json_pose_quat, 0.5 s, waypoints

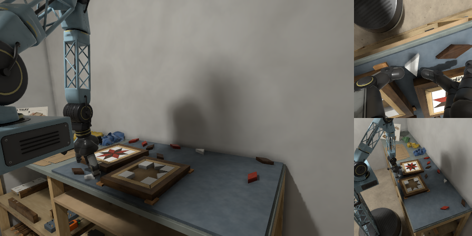R 465 133 47, 16 3 -99, 52 84 11, 38, tips 0 -32 158, 30 124 157, 0 29 160, -30 125 157. Base. Camera -181 -535 420, 92 36 -17, 36 -93 -4
{"arm": {"position": [0.465, 0.133, 0.047], "rotation": [0.075, 0.276, 0.957, 0.037], "gripper": 0.038, "thumb": [0.000, -0.032, 0.158], "index": [0.030, 0.124, 0.157], "middle": [0.000, 0.029, 0.160], "ring": [-0.030, 0.125, 0.157]}, "base": [0.000, 0.000, 0.000]}

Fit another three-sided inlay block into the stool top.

{"arm": {"position": [0.464, 0.132, 0.028], "rotation": [0.076, 0.276, 0.958, 0.037], "gripper": 0.025, "thumb": [0.000, -0.027, 0.158], "index": [0.030, 0.125, 0.157], "middle": [0.000, 0.022, 0.160], "ring": [-0.030, 0.124, 0.157]}}
